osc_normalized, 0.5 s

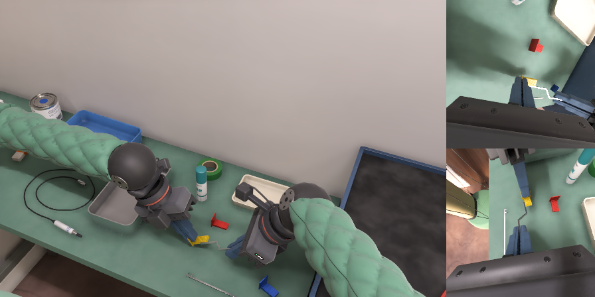R 511 -440 868, -3 58 -82, 100 5 0, 2. L 534 -335 840, 9 -47 -88, 5 -88 47, 1. Camera 11 -606 1619, 69 26 -68, 36 -93 1

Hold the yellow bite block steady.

[-0.044, 0.002, 0.001, -0.003, 0.001, 0.016, 1.00, 0.001, -0.002, -0.001, 0.000, 0.000, 0.000, 1.00]
